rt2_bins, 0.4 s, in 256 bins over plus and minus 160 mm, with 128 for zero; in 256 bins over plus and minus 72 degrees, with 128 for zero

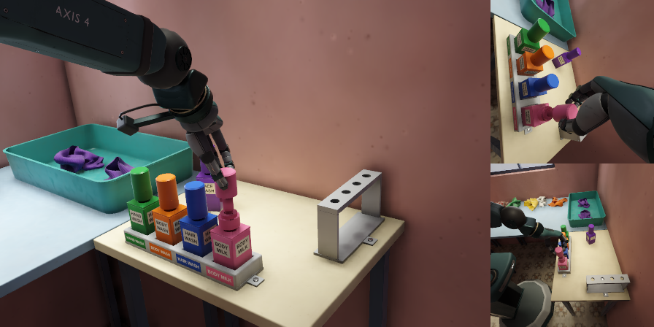R 510 82 988, 14 -29 -95, 82 57 -6, 29, tips 16 24 124, 24 68 125, 7 68 125. Base. Camera 7 -395 1269, 71 61 -35, 63 -78 -7

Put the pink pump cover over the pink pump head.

0 128 129 115 127 128 129 215 128 128 128 128 128 128 128 128 128 128 128 128
